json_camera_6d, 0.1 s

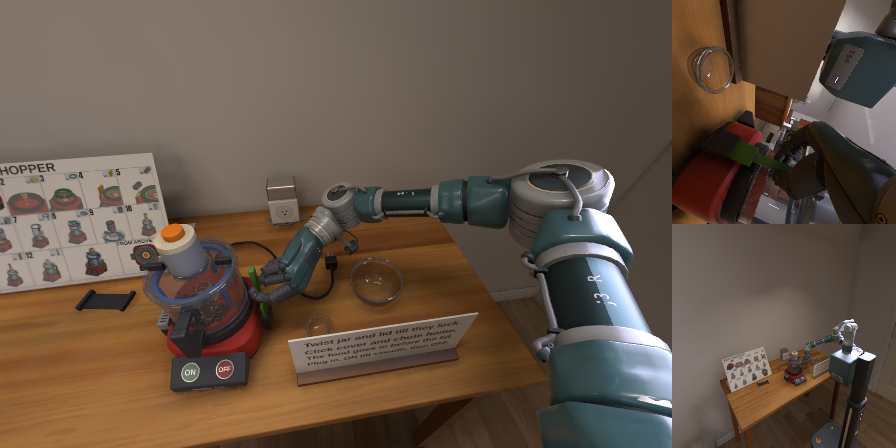R -142 117 485, -91 38 18, 13 66 -74, 9, tips 15 34 124, 24 57 125, 7 57 125, -10 43 56, -22 41 51. Base. Camera 556, 0 -74 -67
{"arm": {"position": [-0.142, 0.117, 0.485], "rotation": [0.400, 0.648, 0.648, 0.128, 0.660, -0.740], "gripper": 0.009, "thumb": [0.015, 0.034, 0.124], "index": [0.024, 0.057, 0.125], "middle": [0.007, 0.057, 0.125], "ring": [-0.010, 0.043, 0.056], "little": [-0.022, 0.041, 0.051]}, "base": [0.000, 0.000, 0.000]}

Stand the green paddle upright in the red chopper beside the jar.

{"arm": {"position": [-0.141, 0.122, 0.490], "rotation": [0.400, 0.648, 0.649, 0.128, 0.661, -0.739], "gripper": 0.000, "thumb": [0.015, 0.055, 0.116], "index": [0.022, 0.047, 0.121], "middle": [0.006, 0.046, 0.120], "ring": [-0.011, 0.044, 0.055], "little": [-0.021, 0.041, 0.051]}, "base": [0.000, 0.000, 0.000]}
